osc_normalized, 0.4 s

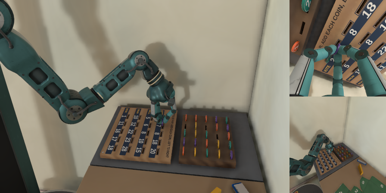R 417 309 47, 3 1 -100, -98 -18 -3, 0, tips 0 -11 153, 6 4 152, -6 3 152. Base. Camera 679 -511 628, -32 81 -49, 94 35 -4

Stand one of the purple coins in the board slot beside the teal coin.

[0.005, -0.003, -0.071, 0.000, 0.000, 0.000, 0.98, 0.000, 0.000, 0.000, 0.006, -0.009, 0.000, 0.000, -0.006, 0.000, 0.000, 0.000, 0.000]
